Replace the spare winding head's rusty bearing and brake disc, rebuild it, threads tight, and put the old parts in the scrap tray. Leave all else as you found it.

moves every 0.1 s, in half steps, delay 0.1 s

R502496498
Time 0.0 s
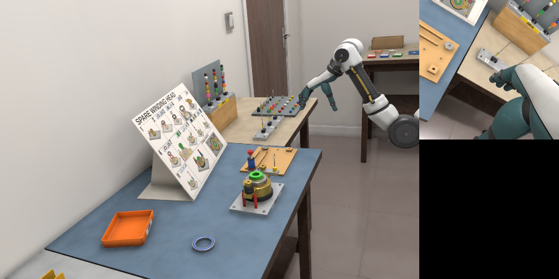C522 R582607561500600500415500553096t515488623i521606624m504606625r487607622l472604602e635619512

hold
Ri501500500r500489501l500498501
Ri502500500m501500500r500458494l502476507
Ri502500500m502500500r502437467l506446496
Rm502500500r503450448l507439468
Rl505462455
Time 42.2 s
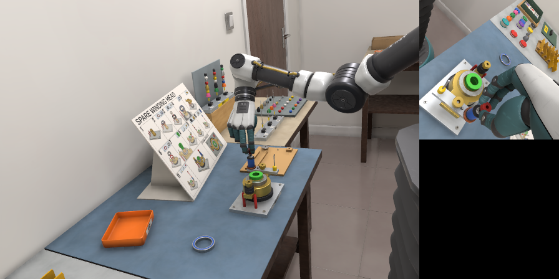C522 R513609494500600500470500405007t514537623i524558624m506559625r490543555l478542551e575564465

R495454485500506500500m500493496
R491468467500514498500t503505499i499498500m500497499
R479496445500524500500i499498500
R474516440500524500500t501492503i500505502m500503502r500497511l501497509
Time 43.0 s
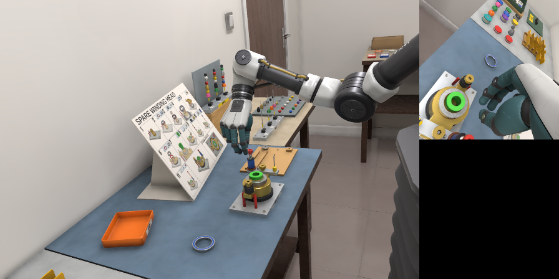C522 R508604484500600500455500411005t515537624i524557625m506557625r490540565l479539558e579570462

R502496498500506500500t500492500i500507500m500507500r500500501l500500501
R502496500500518500500i500507500
R505498505500536500500
R508498508500556500500
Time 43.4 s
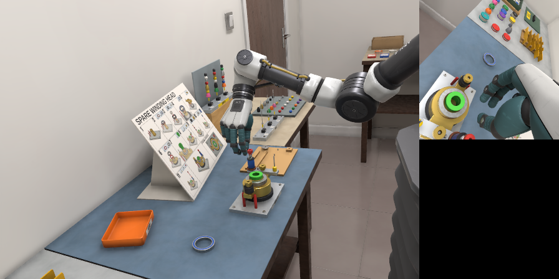C522 R508604484500600499447499415019t515530624i524564625m506564625r490540566l479539559e583572463

R511498512502570500500
R509498512502578500500
R508500510500580502500
R507500511500580502500
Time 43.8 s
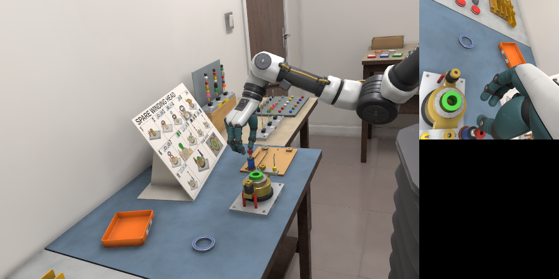C522 R510605487500600500413500452021t515529624i524565625m506564625r490540566l479539559e599576464

R507500511500580500500
R507500513500582500500
R507500513500582500500
R507498513500580500500
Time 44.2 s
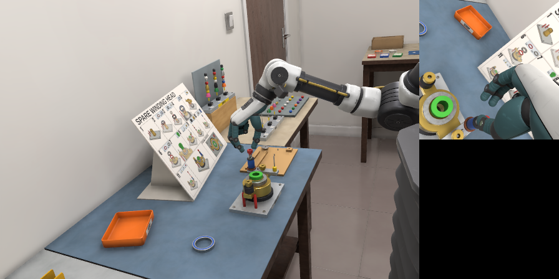C522 R511605490500600500400500507021t515529624i524565625m506564625r490540566l479539559e605582458

R507500513500578500500
R507500511500574500500
R506500507500558498500
R503500505502540498500
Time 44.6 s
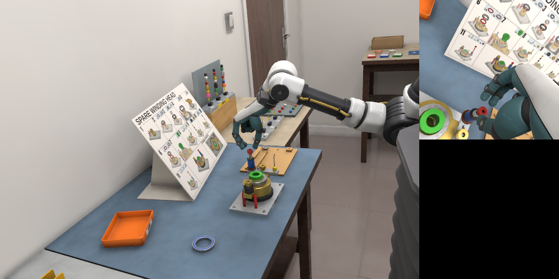C522 R513605493499600500418499557021t515529624i524565625m506564625r490540566l479539559e600587448

R502500502502522498500
R502498500
hold
hold
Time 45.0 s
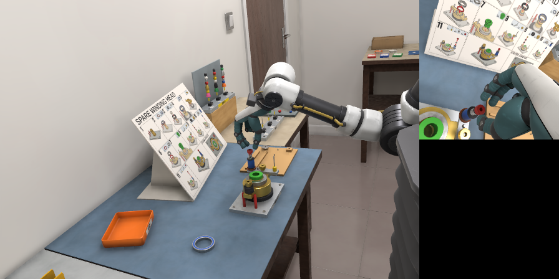C522 R513606494500600500427500568021t515529624i524565625m506564625r490540566l479539559e598588445

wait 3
R500498498
hold
R500498498
R500498498
hold
hold
R499506496
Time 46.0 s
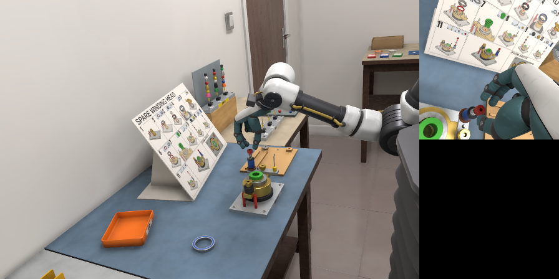C522 R513606494500600500426500568021t515529624i524565625m506564625r490540566l479539559e598588445

R499514496
R501520496
R502516498t500504500i500495500m500496500
hold
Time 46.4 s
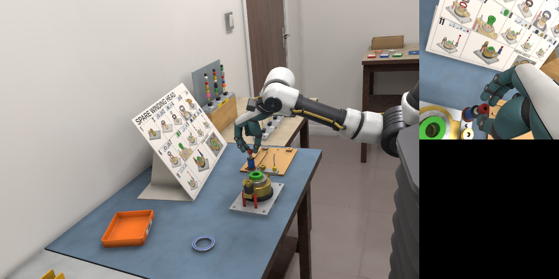C522 R513610494500600500426500568019t515530624i524564625m506564625r490540566l479539559e599589444

R500500498i500495500m500496500
Rt500503500i500496500m500496500
Rt500503500
Rt500501500m501500500
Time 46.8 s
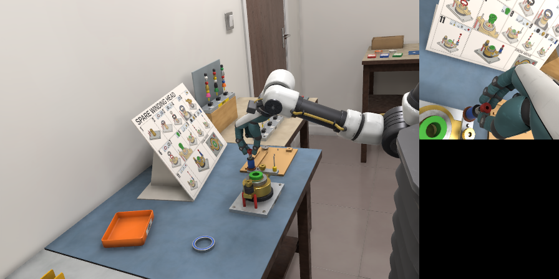C522 R513610494500600500426500568011t515533624i524559626m506559625r490540566l479539559e599589444

Rt501506498i499496498m500498498r500500499l500500499
Rt502512496i498494497m500495497r500500497l501500497
Rt502514495i498493497m499494497
Rt501511496i499494498m500495498r500500497l501501497
Rt501508498i500495499m500497500r500500497l501500497
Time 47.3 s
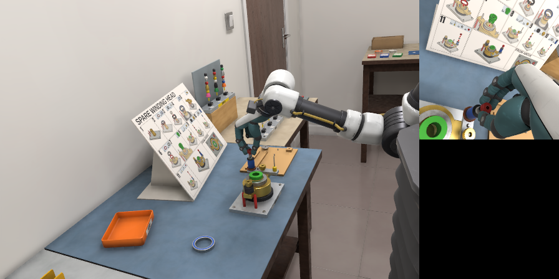C522 R513611494500600500426500568008t515535623i523558625m506557624r490540563l479539556e599589444

Rl500500498
Rt500508498m500497499r500500497l500500498
R500496498500494500500t500510497i499494498m500496498l500500498
R502496498500458500500r500501497l500501498
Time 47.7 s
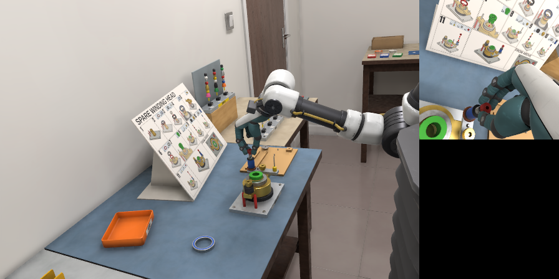C522 R513610494500600500426500567008t515535624i524557625m506557625r490540559l479539553e599589444

R502496498500420500500
R502496500500398500500t503511497m500495498l500501499
R502498500498394500500t503513496i498493498m499494498r499501499l500501499
R502496498498394500500t503514495m499493497
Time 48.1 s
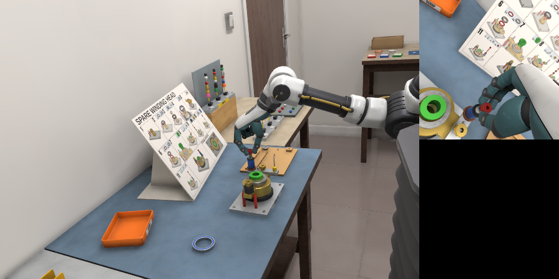C522 R513611494501600500400501508007t514536624i524557625m506557625r490541557l479541552e606581459

R500496498498396500500i498492497r500501499l500501499
R500496498498396500500r500501499
R500496498498394502500
R500496498500394502500
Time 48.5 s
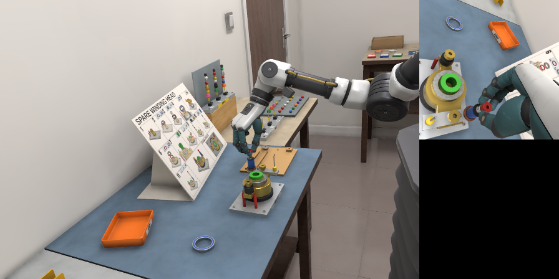C522 R513611494500600500421500439006t515536623i524557625m506557625r490542556l478542551e595572467

R500496498500392500500
R500494498500410500500
R501492496500452500500
R503490495
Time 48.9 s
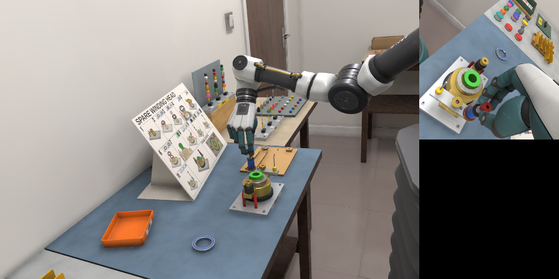C522 R512610494500600499468499405006t515536623i524557625m506557625r490542556l478542551e575564465

R503490497
hold
R502494498
hold
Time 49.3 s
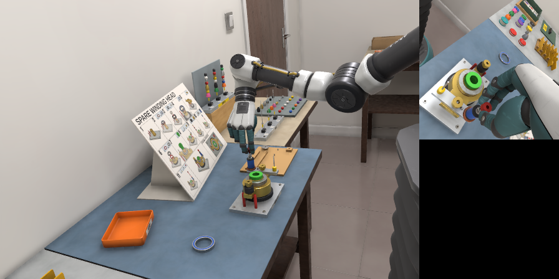C522 R513609494500600500468500405006t515536623i524557625m506557625r490542556l478542551e575564465

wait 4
R503496497
R503496497
R503496497
hold
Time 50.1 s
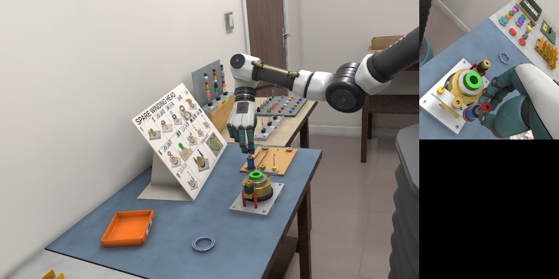C522 R513609494500600500468500405006t515536623i524557625m506557625r490542556l478542551e575564465

hold
R502482498
R501468496
R494462483500506500500t503513496i497491497m500495498r500501499
R488468466500514500500
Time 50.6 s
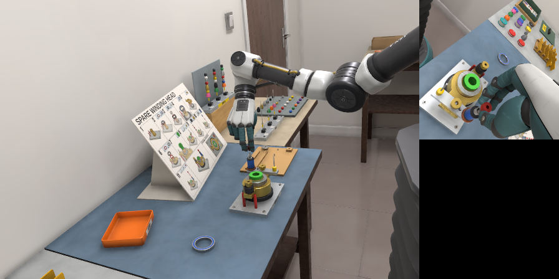C522 R513606494500600500468500405006t515536623i524557625m506557625r490542556l478542551e576564465

R477496444500524500500
R467524425500532500500
R459542411500538500500
R454544406500542500500
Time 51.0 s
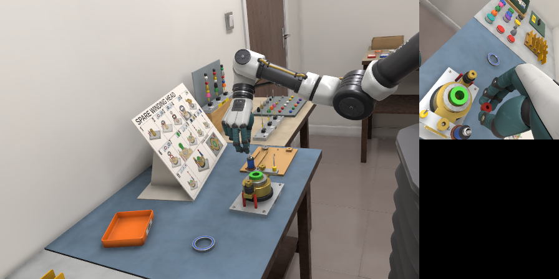C522 R507607482500600500451500413006t515536624i523557626m506557625r490543556l478542551e580574458

R454546406500542500500
R456548405500542502500
R458550407500542502500
R460554413500540502500
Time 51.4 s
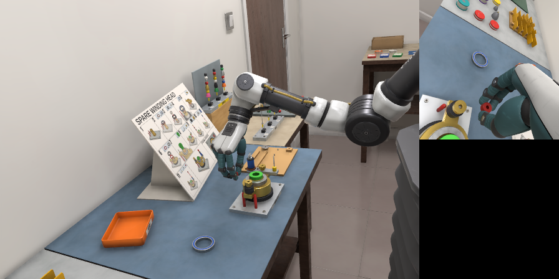C522 R497617463500600500427500432006t515536624i523557626m506557625r490543556l478542551e580585441

R468568431500530500500
R480578455500520500500
R491570477
R500550490
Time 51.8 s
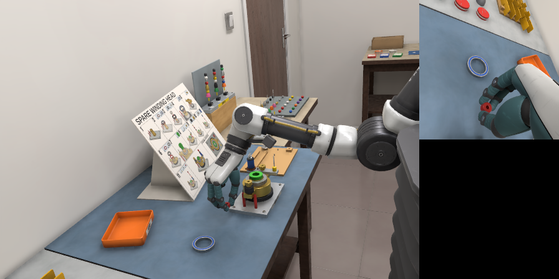C522 R491632451500600499415500447006t515536624i523557626m506557625r490543556l478542551e579588428

R502530498
R502518498
R500506498t502512496
hold
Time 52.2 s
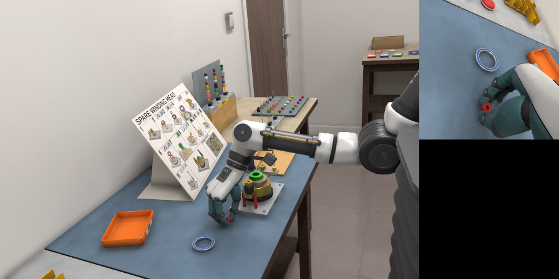C522 R491639450500600499415500447006t515536624i523557626m506557625r490543556l478542551e579589428

R502498498
hold
hold
Rt501506498i499496498m500498499
Rt500499500i500499500m500499500
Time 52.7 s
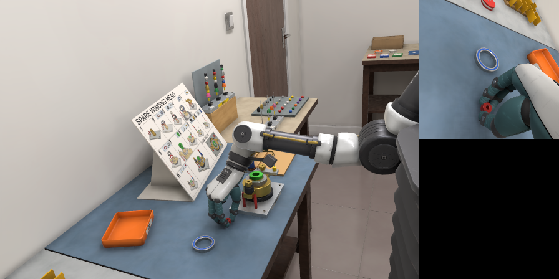C522 R491639450500600500415500447007t515535624i523557625m506557625r490543556l478542551e579589428

Rt500498500i500502500m500502500
R502496498t500497500i500504500m500505500
R502486498t501495500i500508500m500507500r500499502l500499501
R502470498t501495500i500508500m500507500r500498506l501497503
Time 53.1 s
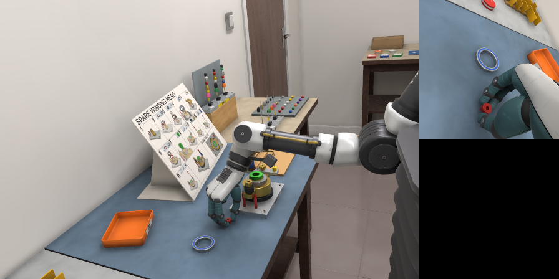C522 R491638450500600500415500447015t514531624i523561625m506561625r490542556l478541551e579589428

R500444500500502500500t500497500i500504500m501504500r500499504l501498505
R503422505500506500500r500499503
R510412518500514500500r500499505l500500502
R520416534500524500500l500501503
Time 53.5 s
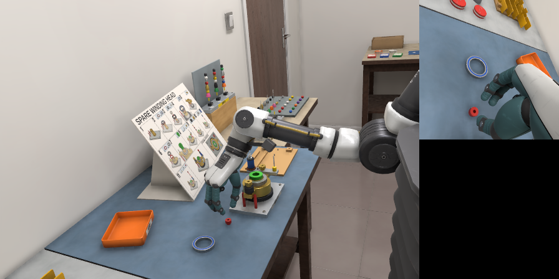C522 R492625452500600500413500451022t515528624i523565625m506565625r490540562l479539556e580589429

R532434558500540500500r500500504l500500503
R540454577500552500500
R546470586500558500500
R547472590500560500500l500500501
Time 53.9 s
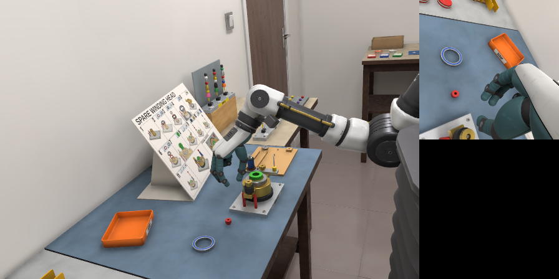C522 R499614467500600500401500483022t515528624i523565625m506565625r490540566l479539558e590589438

R547474590500560500500
R545474588500560502500
R543476581502556502500
R539478573502550500500
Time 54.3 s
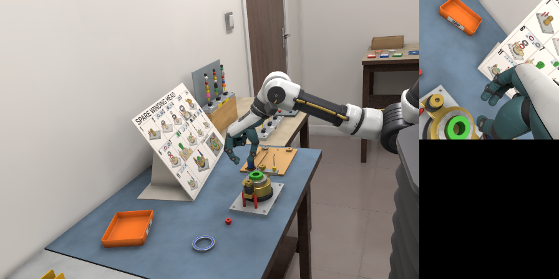C522 R509610485499600500403499525022t515528624i523565625m506565625r490540566l478539559e602587449

R526482553500538500500
R518488533500524500500
R509494512500512500500
R502496502
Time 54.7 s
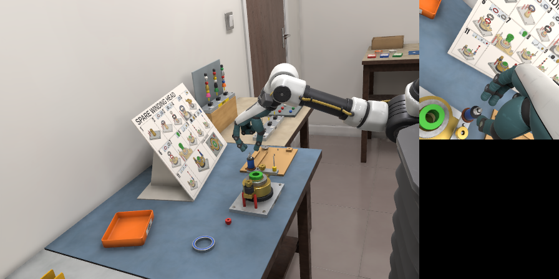C522 R513607494498600500410499543022t515528624i523565625m506565625r490540566l478539559e605585453

hold
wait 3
R498498498
hold
hold
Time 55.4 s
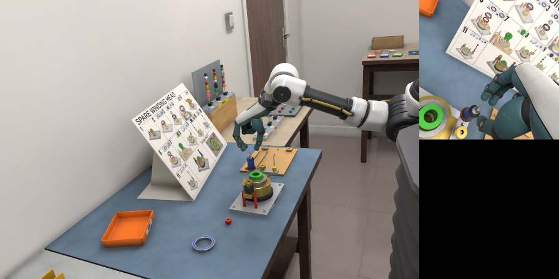C522 R513608494499600500410499544022t515528624i523565625m506565625r490540566l478539559e605585453

hold
R500504498
R499512496502500500500
R499520496
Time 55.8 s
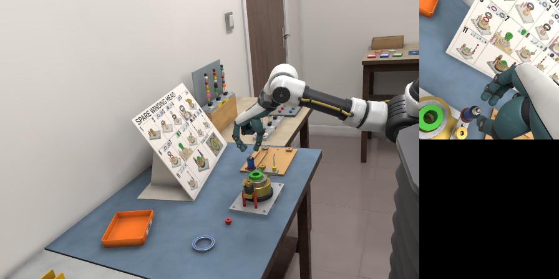C522 R513609494499600500410499544022t515528624i523565625m506565625r490540566l478539559e605586452

R499522496
R500518498
R500512498t500504501i500495500m500496501
R500504498
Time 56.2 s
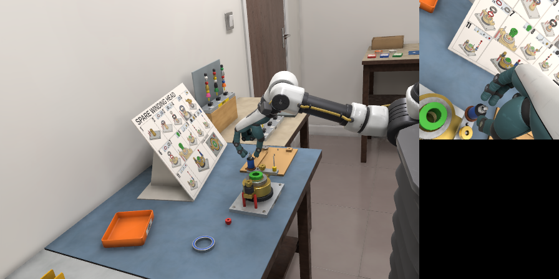C522 R513613494499600501410499543021t515529624i523564625m506564625r490540566l478539559e605587450

R502502498t500504500i500495500m500495500
R502498498t500506500i500495500m500494500
Ri500495500m500494500
Rt500505500i500495500m500495500
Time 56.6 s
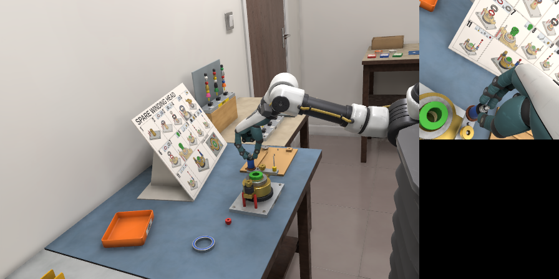C522 R513614494499600501410498543008t515535625i523558626m507558626r490540566l478539559e605587450

Rt500502500i500498500m500498499
Rt501505498i500498499m500497498
Rt502508497i499497498m499495497r500500497l501500497
Rt501506498m499497499
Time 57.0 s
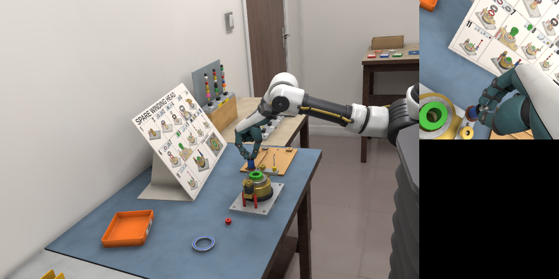C522 R513614494499600501410499543005t514537624i524557626m506555625r490540565l479539559e605587450

Ri499495499m500498500r500500497
R500494498r500500497l500500498
R500490498l500501498
R500482498r499501498
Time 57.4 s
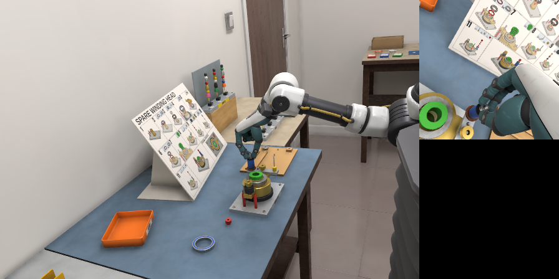C522 R513613494499600501410499543004t514537624i524557626m506554625r491540561l479540555e605587450

R500474498
R500458500
R501442504
R502448516
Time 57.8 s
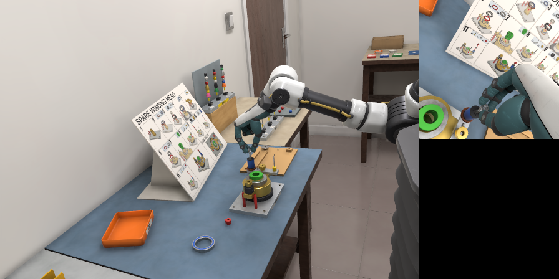C522 R513606494499600501410498543004t514537624i524557626m506554625r490541560l479540554e604585453

R501476533
R506510554
R512534573
R525548583
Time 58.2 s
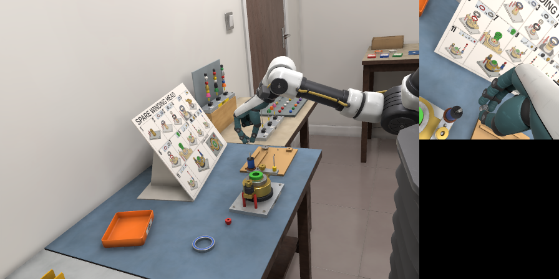C522 R514606505499600501410499543004t514537624i524557626m506554625r490541560l479540554e606580460

R537554582t502505499i499495498r500501499
R552554574t502506499m500498499l500500499
R564554564t502507498r500501498
R574554553l500501498
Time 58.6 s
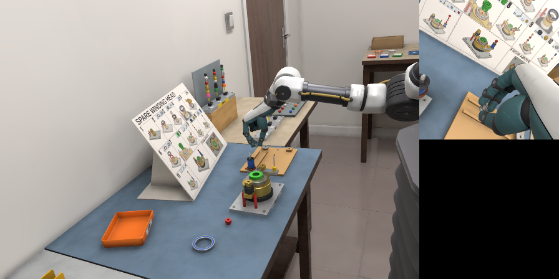C522 R524618521499600501410499543004t514537624i524556626m507554625r490542559l478541554e614574467

R580552544t502506498m500499499
R575548532t502505499l501500500
R562542519r500500501
R539538508t502505499m500499500
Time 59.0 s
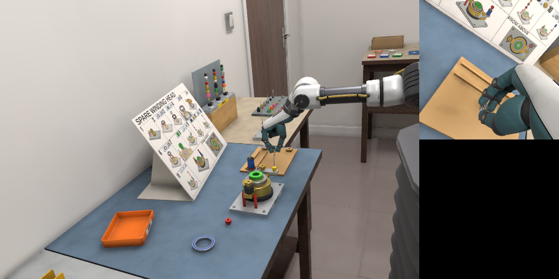C522 R539629528499600501410498543004t514537625i524556626m507554624r490542558l479541553e625569470

R519536502l500500501
R506532499
R500522498
R499512496
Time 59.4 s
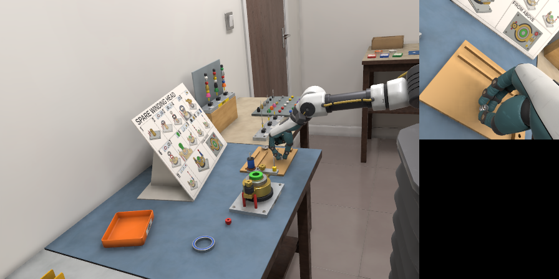C522 R542636529499600501410498543004t515537625i524556626m507554625r490542559l478541554e625572468

R499504496
hold
hold
Rt501503499i499498499
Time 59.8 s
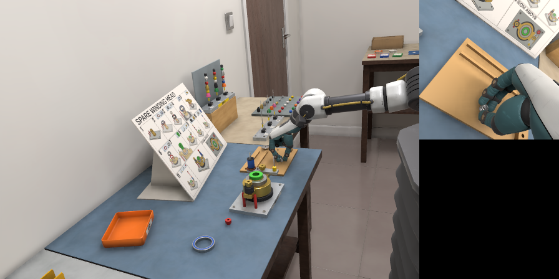C522 R542637529499600501410499543004t515537625i524556626m507554625r490542559l478541554e624572468

Rt500499500i500499500m500499500
Rt500498500i500502500m500502500
R500496498t500495500i500504500m500505500
R500484498t500491500i500509500m500511500r500499502l500500501
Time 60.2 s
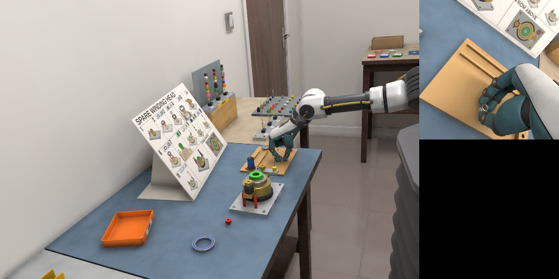C522 R541637529499600501410499543008t514535624i524559626m507556625r490542559l478541554e624572468

R499468496t500498500i500501500m500503500r500500502l500500502
R494446491500506500500t500493500i500507500m500509500r500500502
R487432480500514500500t501495500r500500502l500500502
R468436460500530500500r500500502
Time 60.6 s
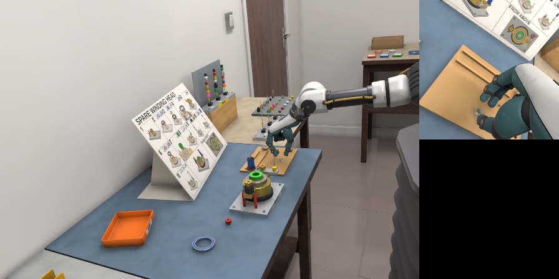C522 R540628527499600501412499548025t515527625i524566626m507566625r490542562l478541556e628568470

R451448437500546498500r500500502l500500502
R440454423500558500500r500500502
R435456420500564500500
R432456419500566500500r500499501l501499501
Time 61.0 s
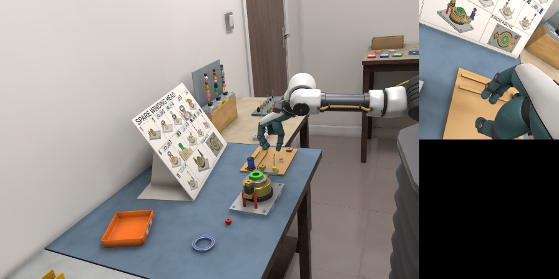C522 R529618514499600501436499577029t515525624i524568626m507568625r490541564l478541558e617581459

R432456417500566500500r500499501
R434458418500562500500
R442464425500556498500r500499501l500499501
R457472444500542498500
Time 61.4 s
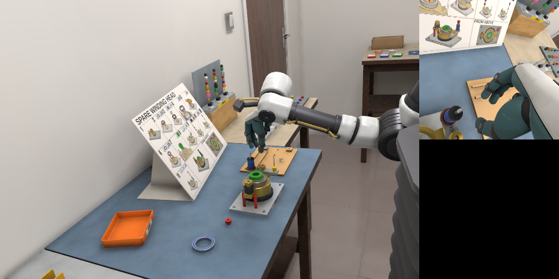C522 R516610498499600501476499597029t515525624i524568626m507569625r490540565l478540559e589590437

R473480463500526498500r500500501
R488490482500512498500l501500500
R496494493500504500500
hold
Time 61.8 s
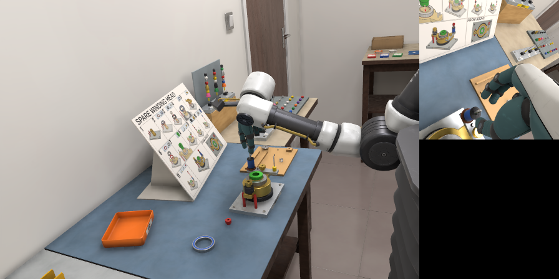C522 R512608493500600501488499599029t515525624i524568626m507569625r490540566l479539559e581588431

hold
hold
R501508496
R503522495
R503536497
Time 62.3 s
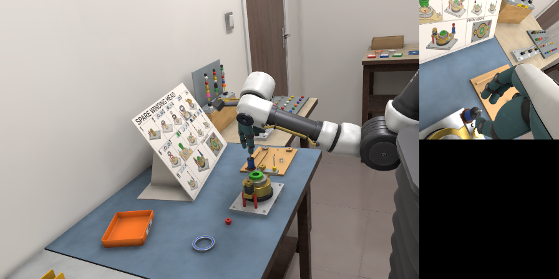C522 R512609493500600501488499599029t515525624i524568626m507569625r490540566l479539559e582589431

R502542498
R502536498
R502524498t500505500i500494500m500495500
Rm500490500
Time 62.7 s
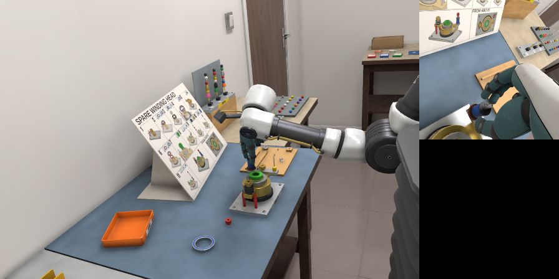C522 R513617493500600501488499599028t515525624i524568626m507568625r490540566l479539559e584590430

Rt500505500i500493499m500495500
Rt500505500i500494500m500495500
Ri500498500m500501500
Rt500502499i499498499m500498499
